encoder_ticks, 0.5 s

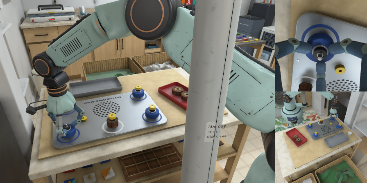R joints -63 46 72 -10 58 66, 253 552 52, 0 -1 -100, 100 4 -1, 33, tips 0 -27 132, 21 11 132, -21 11 132. Torso joints 225. Base. Camera -303 317 524, 86 -3 -50, -4 -100 0
1326,2571,2869,1932,2711,2801,33,0,-27,132,21,11,132,-21,11,132,225,0,0,2048

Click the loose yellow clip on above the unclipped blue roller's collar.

1364,2552,2845,1939,2747,2754,40,0,-28,133,24,14,132,-24,14,133,225,0,0,2048
